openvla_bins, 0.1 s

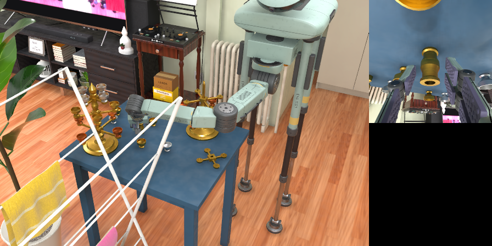R -205 10 1774, -3 33 94, -100 2 -4, 45. Base. Camera 1044, 0 -83 -56

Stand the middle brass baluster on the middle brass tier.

128 130 130 128 128 128 10 128 128 128
